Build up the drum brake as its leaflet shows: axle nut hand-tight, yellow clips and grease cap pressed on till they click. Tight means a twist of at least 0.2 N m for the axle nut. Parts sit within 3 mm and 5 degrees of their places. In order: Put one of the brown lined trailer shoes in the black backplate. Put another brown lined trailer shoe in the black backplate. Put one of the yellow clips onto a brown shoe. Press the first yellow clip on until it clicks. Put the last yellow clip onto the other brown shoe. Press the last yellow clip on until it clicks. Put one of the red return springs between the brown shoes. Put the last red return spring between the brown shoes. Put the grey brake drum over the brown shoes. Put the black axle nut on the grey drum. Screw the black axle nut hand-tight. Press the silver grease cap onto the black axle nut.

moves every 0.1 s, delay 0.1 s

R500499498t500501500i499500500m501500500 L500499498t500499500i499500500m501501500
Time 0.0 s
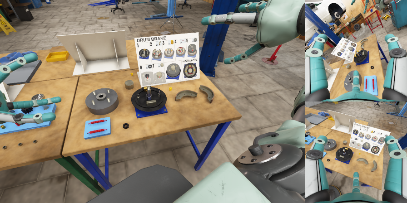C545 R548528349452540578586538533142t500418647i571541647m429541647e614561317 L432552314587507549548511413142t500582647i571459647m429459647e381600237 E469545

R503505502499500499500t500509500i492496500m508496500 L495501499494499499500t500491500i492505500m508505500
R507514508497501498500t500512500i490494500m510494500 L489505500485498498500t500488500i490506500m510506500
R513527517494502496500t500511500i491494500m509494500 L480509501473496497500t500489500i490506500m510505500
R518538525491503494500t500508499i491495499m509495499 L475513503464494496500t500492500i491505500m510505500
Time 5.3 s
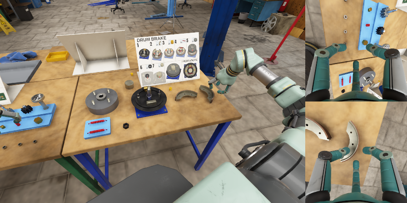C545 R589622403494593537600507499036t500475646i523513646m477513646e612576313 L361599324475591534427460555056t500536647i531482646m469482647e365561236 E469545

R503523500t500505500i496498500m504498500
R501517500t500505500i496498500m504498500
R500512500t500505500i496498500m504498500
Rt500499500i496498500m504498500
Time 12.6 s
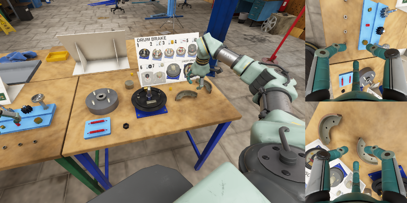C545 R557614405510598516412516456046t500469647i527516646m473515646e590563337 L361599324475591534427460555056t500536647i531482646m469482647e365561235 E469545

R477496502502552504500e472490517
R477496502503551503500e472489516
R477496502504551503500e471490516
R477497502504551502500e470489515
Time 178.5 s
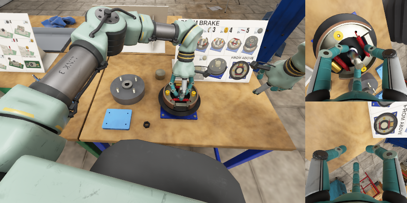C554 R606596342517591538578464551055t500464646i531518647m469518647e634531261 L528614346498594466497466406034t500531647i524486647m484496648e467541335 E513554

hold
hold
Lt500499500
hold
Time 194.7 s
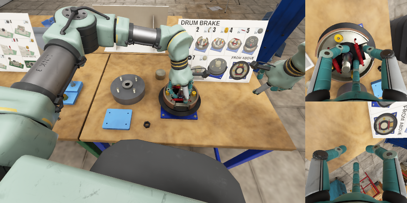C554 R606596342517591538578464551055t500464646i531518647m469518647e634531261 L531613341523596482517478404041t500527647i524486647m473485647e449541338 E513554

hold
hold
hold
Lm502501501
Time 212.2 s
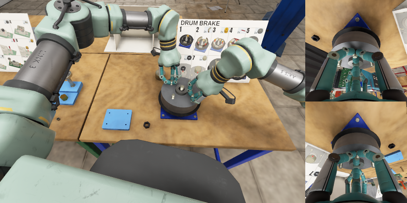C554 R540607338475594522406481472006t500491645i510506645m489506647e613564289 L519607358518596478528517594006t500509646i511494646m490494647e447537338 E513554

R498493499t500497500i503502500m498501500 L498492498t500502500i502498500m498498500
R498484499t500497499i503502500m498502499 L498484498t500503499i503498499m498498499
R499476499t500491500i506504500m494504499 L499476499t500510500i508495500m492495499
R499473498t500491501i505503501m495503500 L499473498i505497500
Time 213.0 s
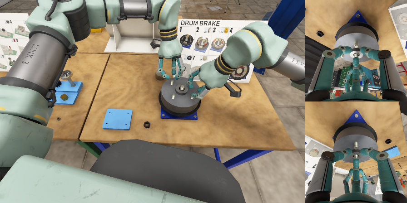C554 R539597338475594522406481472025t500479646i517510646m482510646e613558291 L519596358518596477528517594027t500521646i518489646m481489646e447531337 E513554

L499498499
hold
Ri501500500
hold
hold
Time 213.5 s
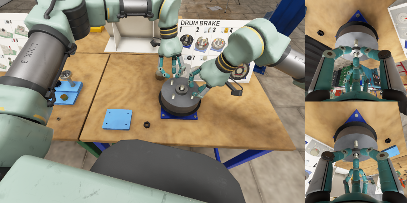C554 R540596338475594522406481472026t500479646i518510646m482510646e613558290 L519596358518596477528517594027t500521646i518489646m481490646e447530337 E513554

R498500500 L499499499
L498499499
R498500500
L498499499
hold
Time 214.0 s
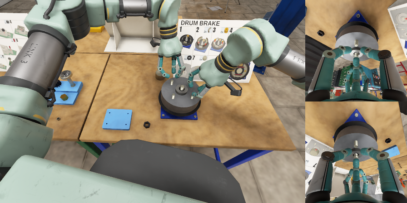C554 R539596338475594522406481472026t500479646i518511646m482510646e613558291 L519596358518596477528517594027t500521646i518489646m481490646e447530337 E513554

hold
R510498499501501498500t500492500i507504500m493504500 L488499493502503500500t500508500i507496500m493496500
R523498500502502496500t500485500i513507500m487508500 L476499486504506501500t500516500i514492500m487492500
R540496501503504493500i512507500m488507500 L459499476507510502500
R551495501503505491500 L450500468508513502500t500508500m492495500
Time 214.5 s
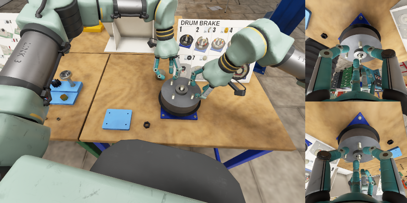C554 R546596338479595524405485474049t500466646i528516646m472516647e616556287 L512596355516597480534513593051t500535646i529483647m471484646e439529336 E513554

R559495501504506490500 L449508461509516503500i503498500
R561495502504506489500 L454517455509517504500
R562496502504506489500 L468529451509517504500e478502495
R563496503504506489500 L480536449509517504500
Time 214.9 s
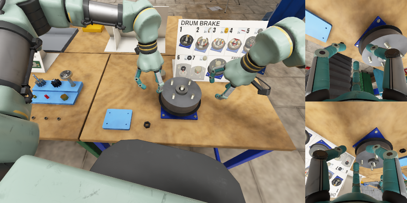C554 R568595340493595529402499481056t500464646i531518646m469518647e625551278 L495601341509599490551504586058t500537646i532482646m468482647e423527333 E513554

R563496503504506490500 L489540450508516504500
R562495503505506490500 L493539453507514505500
R558495502505506490500 L495535459505512504500
R553496501505506490500 L496530466504510503500
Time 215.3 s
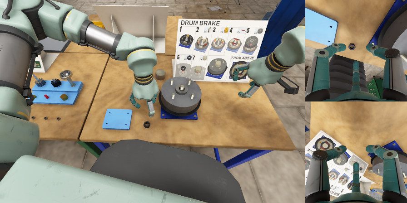C554 R591594342507594535401511488056t500464646i531518646m469518647e632548268 L492616324502600498566500575058t500537646i532481646m468482647e426531335 E513554

R545497501504505492500 L497524478503507502500
R536498501503504493500 L497519488
R523503500502503495500 L498511496
R511508500
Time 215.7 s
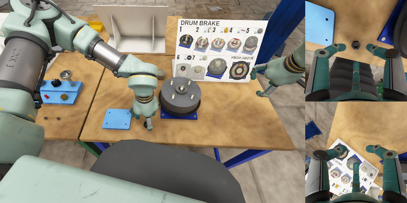C554 R605594343516591538402520494056t500464646i531518646m469518647e635548262 L491623319500600500570500571058t500537646i532481646m468482647e429535336 E513554

L499500500
R499503499 L499499499500501500500
R499499499501500500500
hold
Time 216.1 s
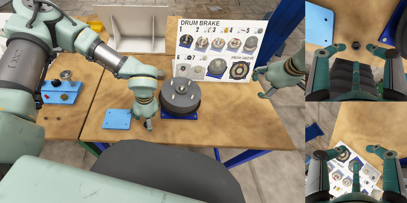C554 R606596342518591538402521495056t500464646i531518646m469518647e635549262 L491624319500600500571500570058t500537646i532481646m468482647e430535336 E513554

hold
hold
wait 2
L499504500t500496500i496503500m504502500
L500510500
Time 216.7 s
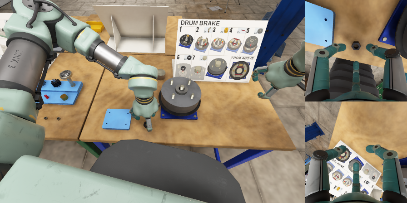C554 R606596343517591539402521495056t500464646i531518646m469518647e635549261 L491624319500600500571500570056t500536646i531482646m468482647e430536336 E513554

L500516500t500496500i496502500m504502500
L500517500t500496500i496502500m504502500
L499516500t500496500i496502500m504502500
L499514499t500496500i496502500m504502500
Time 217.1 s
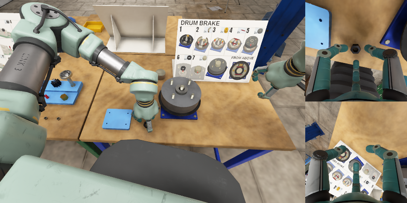C554 R606596343517591539402521495056t500464646i531518646m469518647e635549261 L492630319500600500571500570045t500530646i526485646m474485646e431540337 E513554

L499511499t500496500i496502500m504502500
L499508499t500496500i496502500m504502500
L499504499500499500500t500496500i496502500m504503500
Lt500496500i496502500m504503500
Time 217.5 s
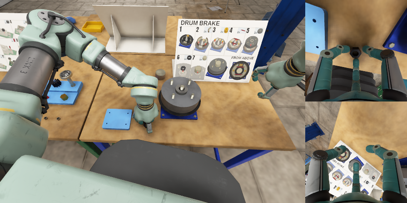C554 R606596343517591539402521495056t500464646i531518646m469518647e635549261 L492633319500600500571500571034t500525646i522487646m478487647e431543337 E513554

L499499499t500496500i496503500m504503500
Lt500496500i496503500m504502500
Lt500496500i496503500m504502500
Lt500496500i496502500m504502500
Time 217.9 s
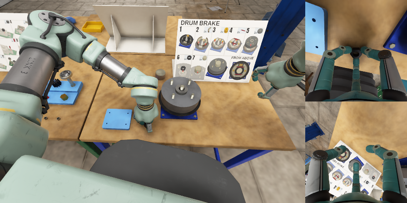C554 R606596343517591539402521495056t500464646i531518646m469518647e635549261 L492633319500600500570500571025t500520647i518490647m482490647e431543337 E513554

Lt500499500i499501500m501501500
Lt500496498i494504497m506503497
Lt500492496i488507494m511506494
Lt500490495i485508492m514508492
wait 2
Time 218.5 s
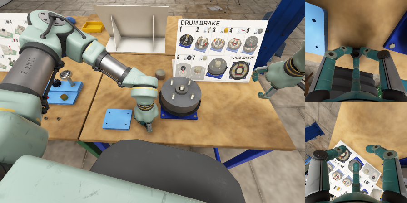C554 R606596343517591539402521495056t500464646i531518646m469518647e635549261 L492634319500600500570500571022t500519646i516491646m483491646e431543337 E513554

L500488499500497500500i487507493
L501477501500491500500
L505464504500476500500e499481498
L509458507500463500500e499480498
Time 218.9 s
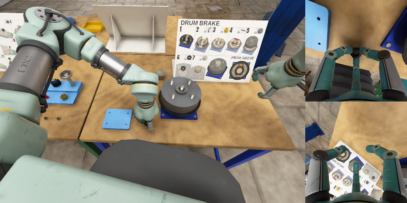C554 R606596343517591539402521495056t500464646i531518646m469518647e635549261 L492627320500600500562500578022t500519646i516491646m483491646e431540337 E513554

L513454510500453500500e502479498
L514453511500449500500e503482498
L515454512500448500500
L516456513500449500500
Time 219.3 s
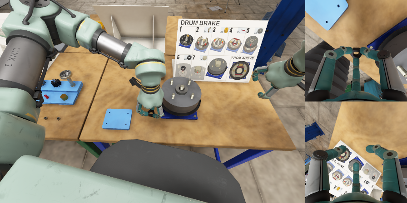C554 R606596343517591539402521495056t500464646i531518646m469518647e635549261 L497611324500600500507500600022t500519646i516491646m483491646e431532336 E513554

L519461515500449500500
L522467517500449500500
L526474520500448500500
L529480522500448500500
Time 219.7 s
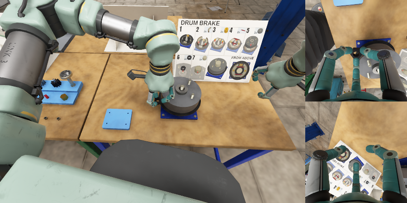C554 R606596343517591539402521495056t500464646i531518646m469518647e635549261 L505599330500600500446500584022t500519646i516491646m483491646e436529336 E513554

L532486525500449500500
L534491527501449500500
L535495528501451500500
L534498527501453500500
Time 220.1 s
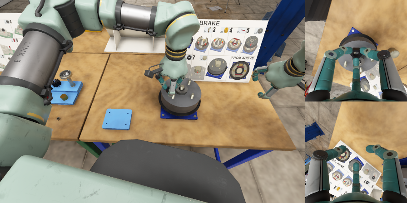C554 R606596343517591539402521495056t500464646i531518646m469518647e635549261 L517595340499600500407499536022t500519646i516491646m483491646e448530337 E513554

L530499524501459499500
L524500520501466499500
L516502513501476499500
L508506506500485500500
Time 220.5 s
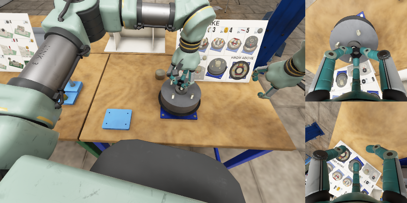C554 R606596342517591539402521495056t500464646i531518646m469518647e635549261 L527596348500600500400500492022t500519646i516491646m483491646e457532336 E513554

L502505502500493500500
hold
hold
hold
hold
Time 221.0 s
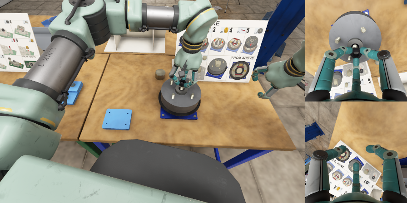C554 R606596342517591539402521495056t500464646i531518646m469518647e635549261 L528597349499600500401499486022t500519646i516491646m483491646e459534336 E513554

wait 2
L500503497
L501506496501500499500
L501509496
L500509498
L499509499
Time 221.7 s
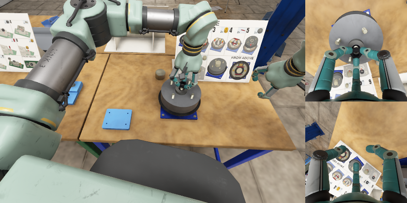C554 R606596342517591539402521495056t500464646i531518646m469518647e635549261 L529600348500600501401500486022t500519646i516491646m483491646e459536337 E513554

L499508499
L499505499
Li487508493m513506494
hold
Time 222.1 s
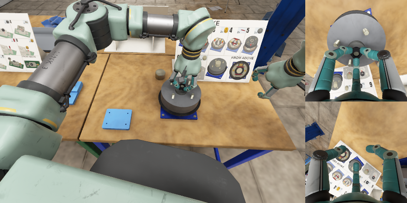C554 R606596342517591539402521495056t500464646i531518646m469518647e635549261 L529602348500600501401500486022t500519646i516491646m483491646e459537337 E513554

hold
L498500500500524500500
L497500500500549500500
L497500501500568500500
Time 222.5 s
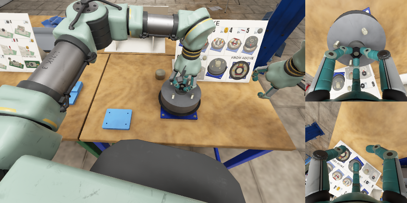C554 R606596343517591539402521495056t500464646i531518646m469518647e635549261 L529602348500600500401500510022t500519646i516491646m484491646e459536337 E513554

L498500501500571500500
L498500501500572500500
L498500501501572500500
L499500501501573500500
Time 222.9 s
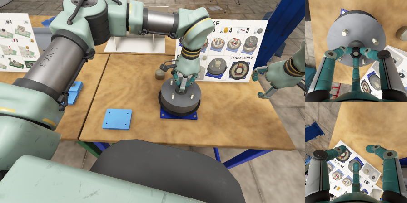C554 R606596343517591539402521495056t500464646i531518646m469518647e635549262 L529602348501600500444500583022t500519645i516491646m484490646e459533337 E513554

L499500501501572500500
L499499501501572500500
L499499501501572500500
L499499500501573500500
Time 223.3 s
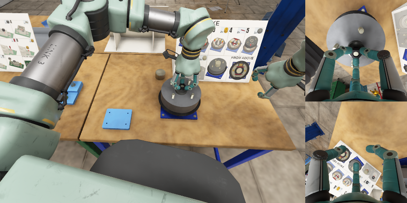C554 R606596343517591539402521495056t500464646i531518646m469518647e635549262 L529603348500600500527500596022t500519645i516490646m484490646e460530336 E513554

L500499500501573500500
L500499500501572500500
L500499500501572500500
L499499499500572500500
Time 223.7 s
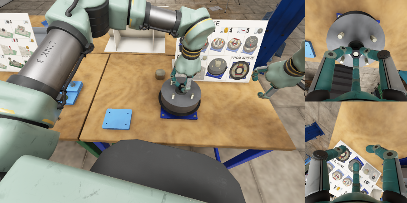C554 R606596343517591539402521495056t500464646i531518646m469518647e635549262 L529603348500600500592500540022t500518645i516490646m483490646e461527335 E513554

L499499499500573500500
L499499499500573500500
L499499499501572500500
L499499499501571500500
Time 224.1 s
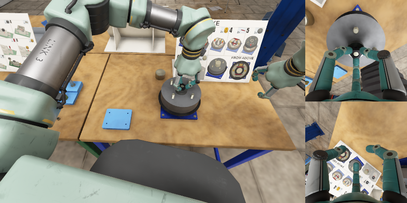C554 R606596343517591539402521495056t500464646i531518646m469518647e635549261 L529603348500600500589500454022t500519645i516490646m483491646e462525334 E513554

L499499499501571500500
L499499499500572500500
L498499499500572500500
L498499499500572500500
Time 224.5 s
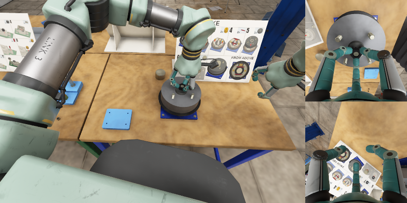C554 R606596343517591539402521495056t500464646i531518646m469518647e635549261 L529603348500600501522500402022t500519645i516490646m483491646e462524334 E513554

L498499499500568500500
L498499499500547500500
L498499499500524500500
hold
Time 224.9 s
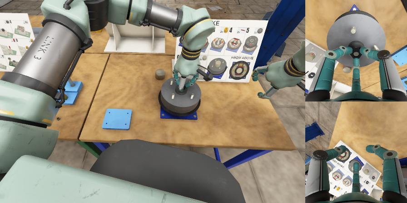C554 R606596343517591539402521495056t500464646i531518646m469518647e635549261 L529603348500600500460501408022t500519645i516491646m483491646e462523334 E513554

hold
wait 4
L497499499
hold
hold
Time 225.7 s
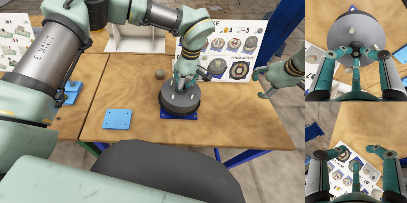C554 R606596343517591539402521495056t500464646i531518646m469518647e635549261 L528603348500600500459501409022t500519645i516491646m484490646e462523334 E513554

L498499500t500494497i490506495m510505495
L498499500500495500500t500498499i496502498m503502498
L498499500500475500500t500501500i501500500m499500500
L498499499500452500500t500502500i501499500m498499500
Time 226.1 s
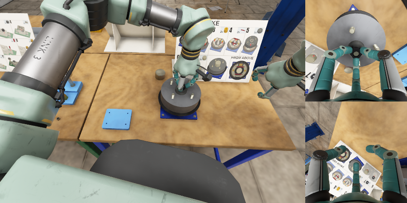C554 R606596343517591539402521495056t500464646i531518646m469518647e635549262 L528603348500600500467500406024t500520646i518491646m483490646e462523334 E513554

L499499499500436500500t500503500i502498500m497499500
L499499499500430500500t500504500i502497500m496498500
L499499499500429499500t500506500i504496499m494497500
L499499499500429499500t500505500
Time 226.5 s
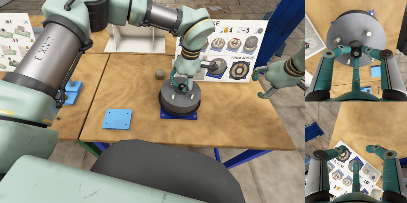C554 R606596343517591539402521495056t500464646i531518646m469518647e635549261 L528603348500600500546500411033t500525646i521488646m479488646e462524334 E513554

L499499499500429499500t500502500i503498500
L499498499500429500500t500500501
L499498499500429500500
L499499499500429500500
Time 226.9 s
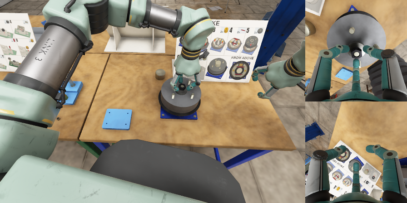C554 R606596342517591539402521495056t500464646i531518646m469518647e635549261 L529603348500600500598500478039t500528647i524486646m476486646e461525334 E513554

L499499499500429499500
L498499499500428499500
L498499499500428500500
L498499499500429500500
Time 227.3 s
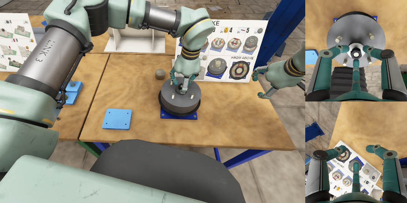C554 R606596342517591539402521495056t500464646i531518646m469518647e635549261 L528603348500600500579499561039t500527647i524486646m476486646e460527335 E513554

L499499499500429500500
L499499499500429499500
L499499499500429499500
L498498499500429500500e498512502
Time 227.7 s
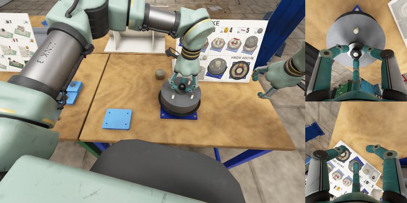C554 R606596342517591539402521495056t500464646i531518646m469518647e635549261 L529603348501600501504499600039t500527647i524486646m476486646e460529336 E513554

L498498499499429500500
L498499499500428500500
L499499499500428499500
L498499499500429500500
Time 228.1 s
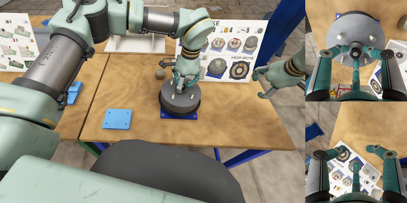C554 R606596342517591539402521495056t500464646i531518646m469518647e635549261 L528603348500600501426500567039t500527647i524486646m476486646e459533336 E513554

L499499499500429499500
L498499499500433500500
L499499498500453500500
L498499498500476500500
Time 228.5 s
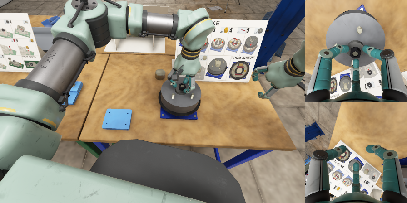C554 R606596342517591539402521495056t500464646i531518646m469518647e635549261 L528603348500600500400500494039t500527647i524486646m476486646e459536337 E513554

L499498499
hold
hold
hold
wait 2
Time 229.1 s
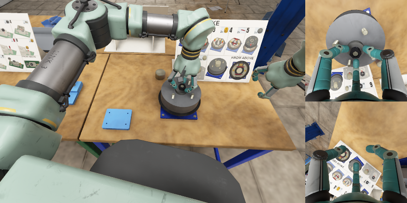C554 R606596342517591539402521495056t500464646i531518646m469518647e635549261 L528603348500600501401500488039t500527647i524486646m476486646e459537337 E513554

hold
Lt500494499i496502500m504502500
L499498499500501500500
Lt500495500i496502500
Lt500496500i496502500m504502500
L498499499t500496500i496502500
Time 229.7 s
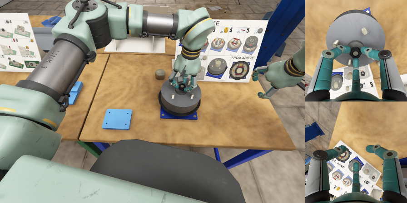C554 R606596342517591539402521495056t500464646i531518646m469518647e635549261 L528602348500600500401500489029t500521646i520488646m480488646e459536337 E513554

L498499499500504499500t500495500i496502500m504502500
L498499499500524500500t500501500i501500500m504502500
L499499499500547500500t500501500i501500500m504502500
L499499500500564500500t500497499i497503499m502501499
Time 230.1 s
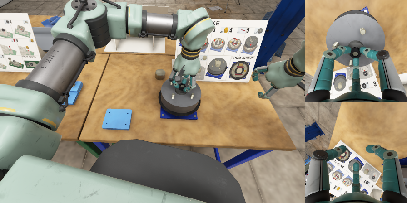C554 R606596342517591539402521495056t500464646i531518646m469518647e635549261 L528602348500600501401500513027t500520647i520488647m483490647e459535337 E513554

L499499499500570500500t500492497i490507496m506503497
L499499499500572500500t500488495i486509493m511505494
L499499499501572500500t500488495i484510492m514507493
L499499500500572500500i485510492
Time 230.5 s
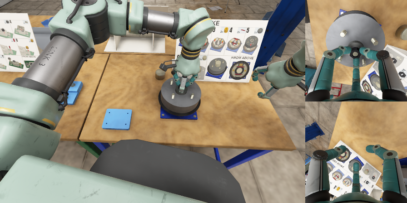C554 R606596342517591539402521495056t500464646i531518646m469518647e635549261 L529603348500600500446500584023t500518646i518489647m483491646e459532336 E513554

L499498499500572500500
L499498499500572500500m514506493
L499499499501572500500
L499499499501572500500
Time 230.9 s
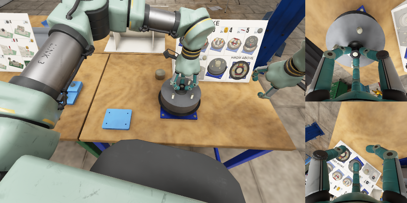C554 R606596342517591539402521495056t500464646i531518646m469518647e635549261 L529603348500600500531500595023t500518646i518489647m483490646e460529335 E513554

L498498499501572500500
L498498499500571500500
L498499499500571500500
L498499500500572500500
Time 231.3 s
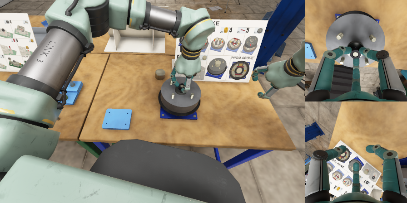C554 R606596343517591539402521495056t500464646i531518646m469518647e635549262 L529603348500600500593500537023t500518646i518489646m483491646e461527335 E513554

L498498499501572500500
L498498500501572500500
L498499500501571500500
L498499500500572500500
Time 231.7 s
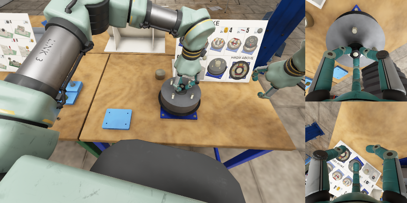C554 R606596343517591539402521495056t500464646i531518646m469518647e635549262 L529603348500600500588500452023t500518646i517489646m483491646e462525335 E513554

L498498500501572500500
L498498500501572500500
L498498500501572500500
L498499501500572500500
